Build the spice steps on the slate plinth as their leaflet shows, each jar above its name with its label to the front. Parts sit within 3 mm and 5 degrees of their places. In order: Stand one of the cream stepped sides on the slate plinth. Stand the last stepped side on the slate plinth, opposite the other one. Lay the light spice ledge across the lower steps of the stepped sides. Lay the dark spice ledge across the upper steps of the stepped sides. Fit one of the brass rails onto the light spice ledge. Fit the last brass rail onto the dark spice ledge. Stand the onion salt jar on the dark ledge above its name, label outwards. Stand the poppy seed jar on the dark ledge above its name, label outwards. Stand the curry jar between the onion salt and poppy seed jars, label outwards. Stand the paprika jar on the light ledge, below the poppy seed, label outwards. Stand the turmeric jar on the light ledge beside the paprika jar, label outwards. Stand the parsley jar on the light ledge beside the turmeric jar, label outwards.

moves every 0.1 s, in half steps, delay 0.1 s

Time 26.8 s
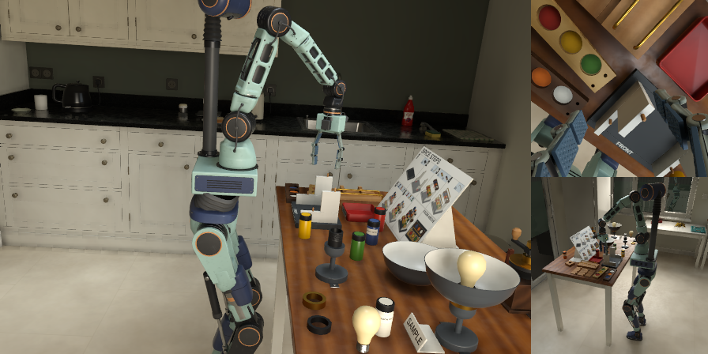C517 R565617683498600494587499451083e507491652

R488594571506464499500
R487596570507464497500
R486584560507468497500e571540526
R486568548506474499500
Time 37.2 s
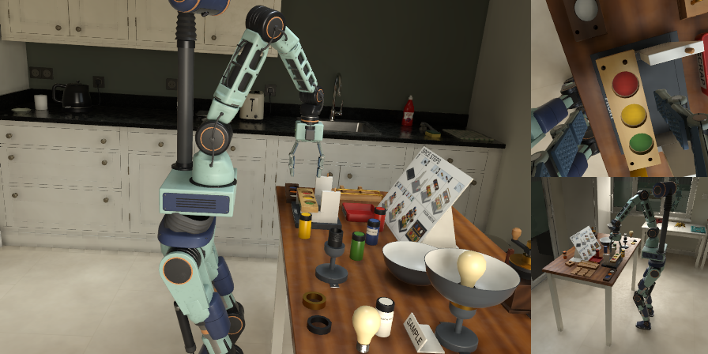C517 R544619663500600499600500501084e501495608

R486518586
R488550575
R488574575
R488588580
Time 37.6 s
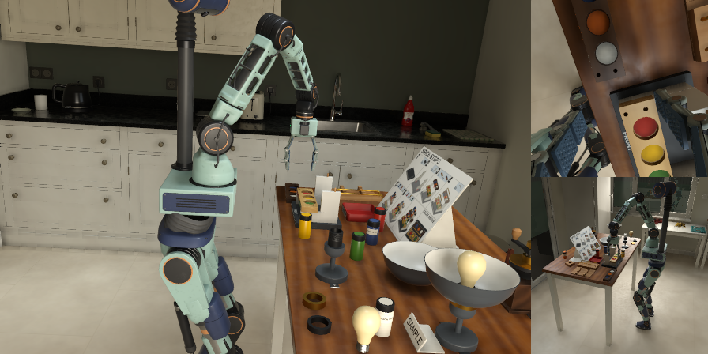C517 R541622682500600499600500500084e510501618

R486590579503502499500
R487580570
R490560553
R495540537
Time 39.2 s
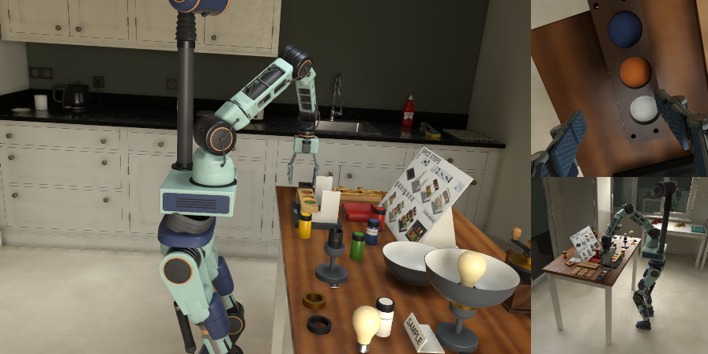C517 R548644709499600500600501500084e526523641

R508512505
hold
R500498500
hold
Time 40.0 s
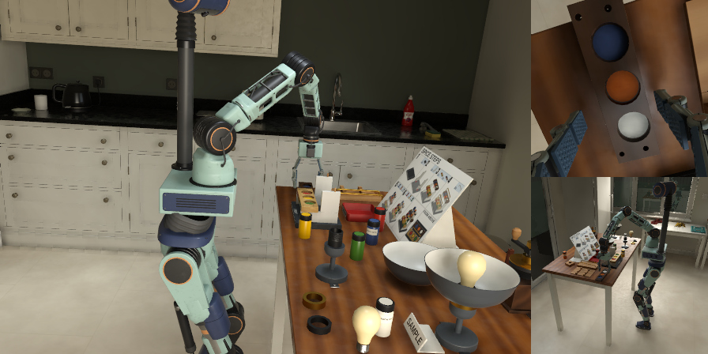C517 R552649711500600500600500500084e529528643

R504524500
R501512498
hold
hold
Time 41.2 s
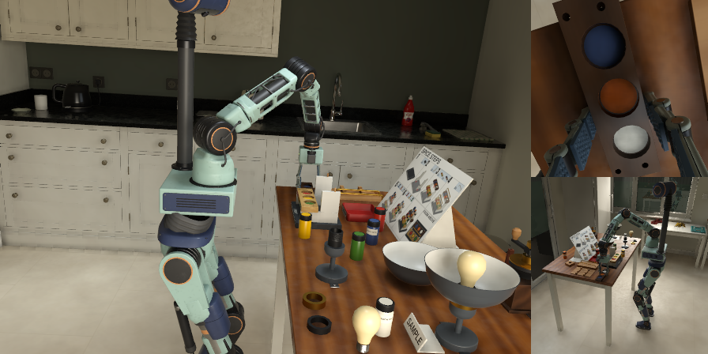C517 R553655711500600499600500500057e530532646

hold
hold
R500484500
R500464500
R502442494
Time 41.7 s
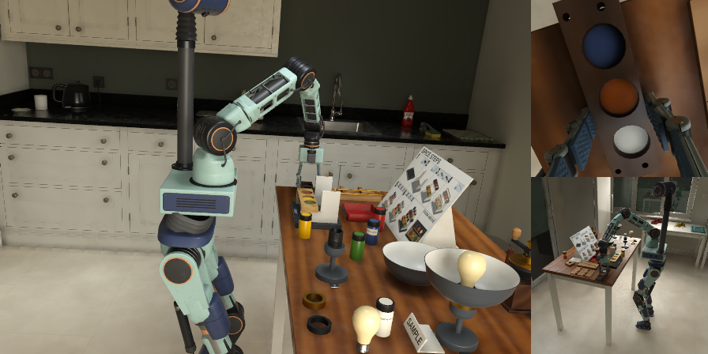C517 R553652711500600499600500500057e530531645

R503428483
R507406467
R509392451
R513386442499498502500
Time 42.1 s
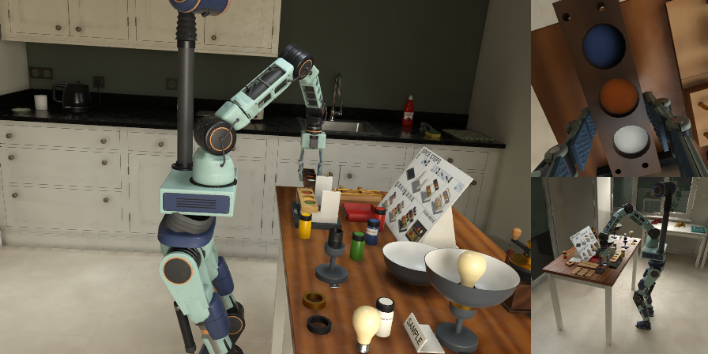C517 R554635706501600500600499500057e526522638

R514390440
R512412444
R511436441
R518466424
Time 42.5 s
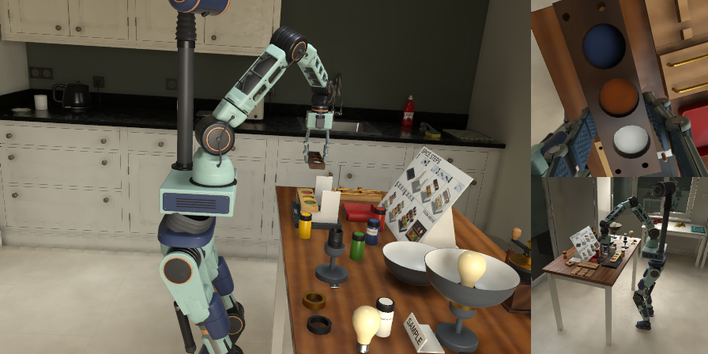C517 R557614694500600500600500501057e519509625

R524488399500500500500e481472436
R527498382
R529498372
R526500372
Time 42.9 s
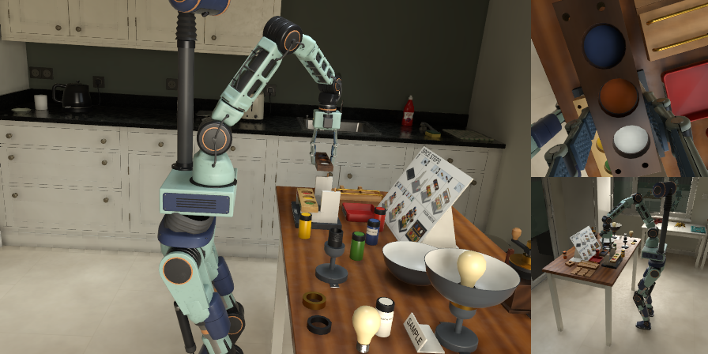C517 R561611671500600501600500500057e513502612

R527500375497498501500
R523500392
R519502413
R513512446
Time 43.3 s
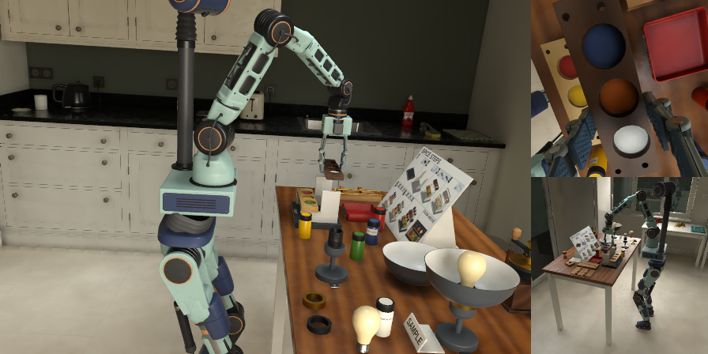C517 R566611646500600500600500501057e506497601

R507520474
R503516492498500499500
hold
hold
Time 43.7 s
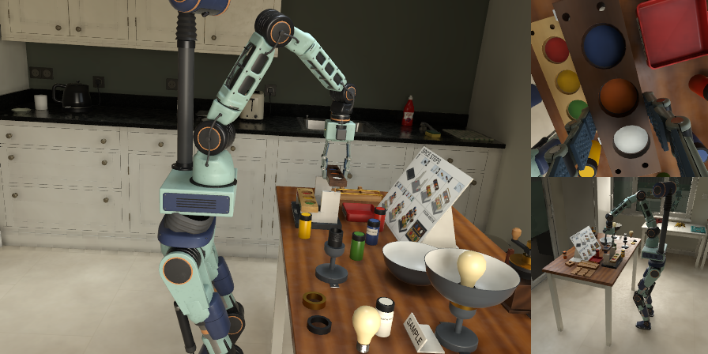C517 R568614641500600500600500501057e507498598

R500500500
R499500502
R492504509
R483506515
R482508517501500498500
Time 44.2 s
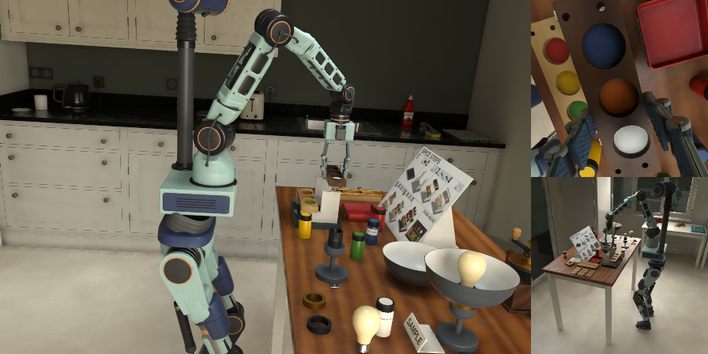C517 R567615642500600500600500501057e507498599

R486508515
R492506509
R495508504
R497514501
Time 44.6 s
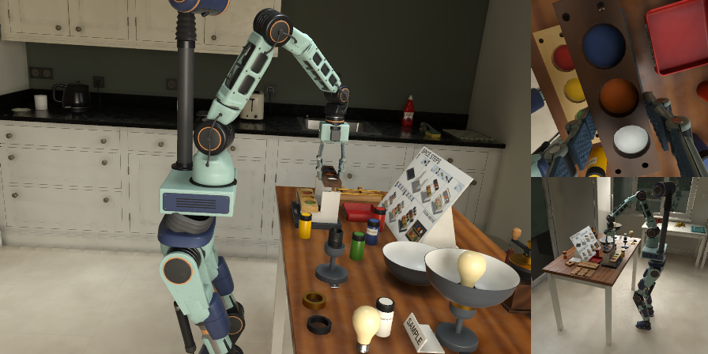C517 R564617645501600500600499501057e506497600

R500520500
R500520500
R500516500
R500508500
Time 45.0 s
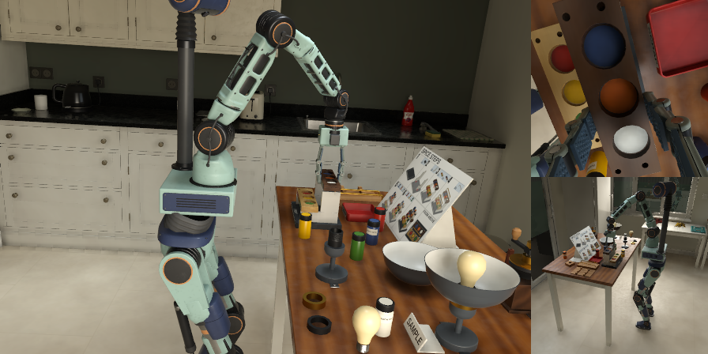C517 R564620645501600500600499501057e508498600

hold
hold
R500502500500500500517
hold
hold
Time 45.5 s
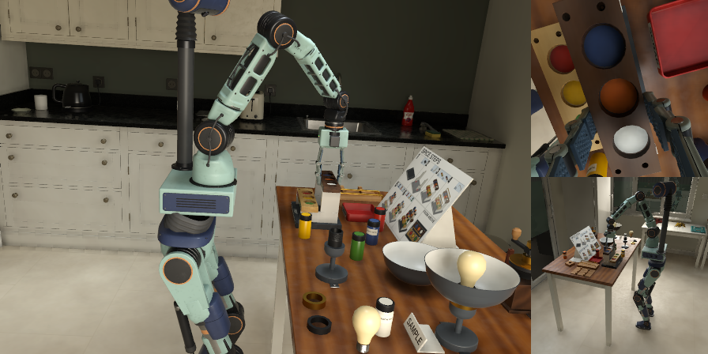C517 R564621645500600500600500501058e509499600

hold
hold
hold
R500492500
R500476500
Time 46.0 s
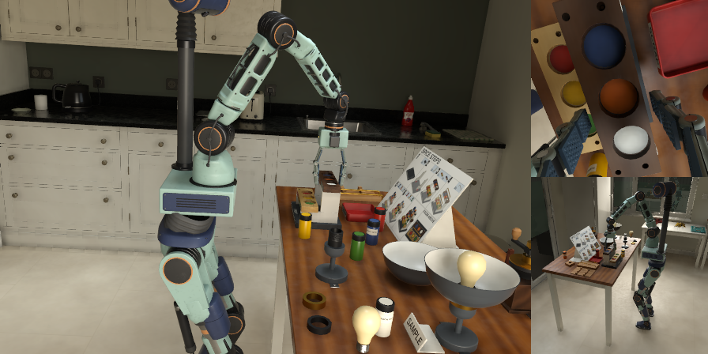C517 R564622645500600500600500501074e509499600

R502462501500502500460
R502454504500506500500
R509458515500516500500
R520474532500532500500
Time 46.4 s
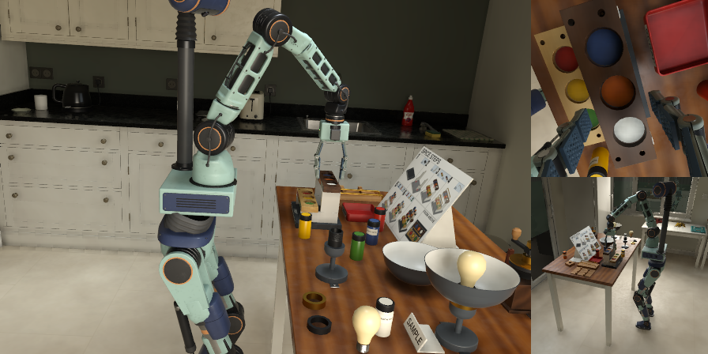C517 R564614645501600500600499499068e505497600

R533490545500548500500
R539500555502560501500
R541502559502564501500
R541502562500566500500
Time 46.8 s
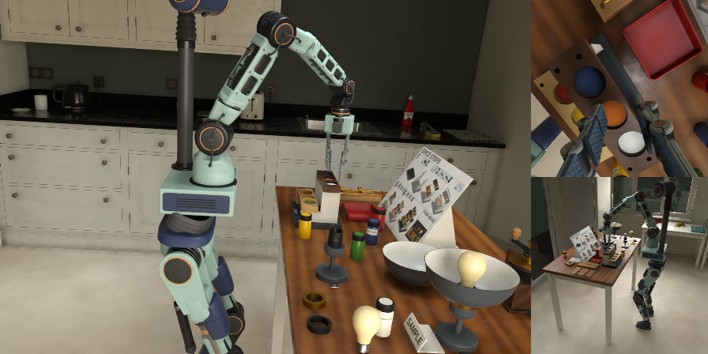C517 R570611654500600500594500466034e510499605

R543504560500566500500
R539504558500562500500
R539516555503560499500
R537534554503560499500
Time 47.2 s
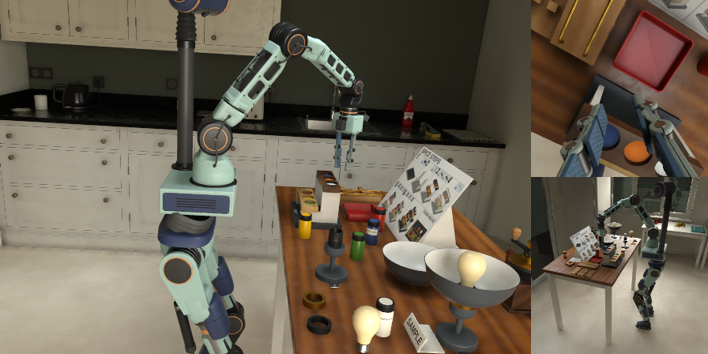C517 R580611667500600499568500426034e519506615

R537548554501558498500
R537552554501556498500
R533548549501552498500
R528540539501544498500
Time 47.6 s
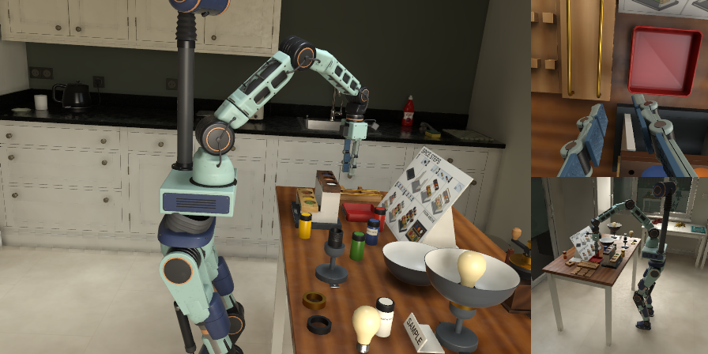C517 R588620678500600499530500405034e527516626

R520530529501532498500e519532522
R514520519501522498500
R508512510503512499500
hold
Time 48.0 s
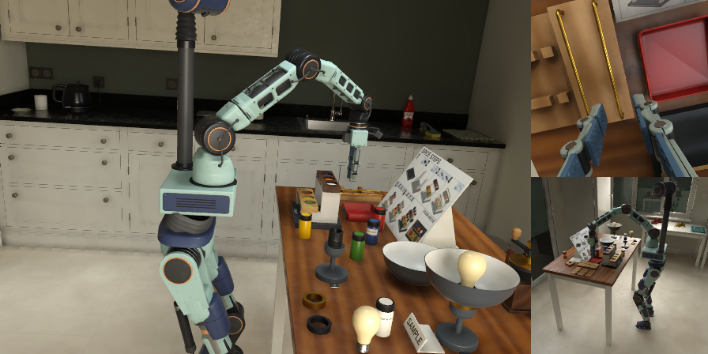C517 R593627685500600499504499400034e532524632

hold
R500500500500500500500
hold
hold
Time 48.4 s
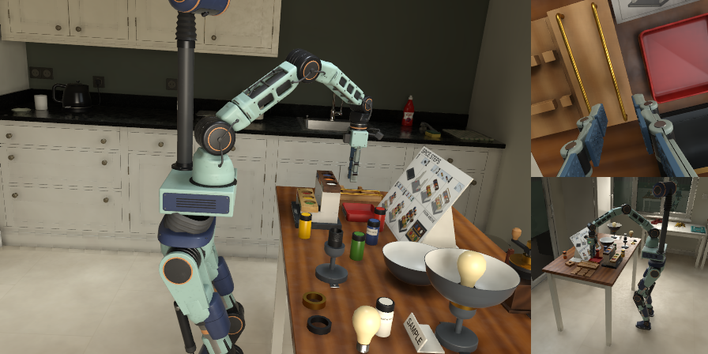C517 R593628685500600500502500400034e532524632

R503512502
R508528503
R512548503
R515558502
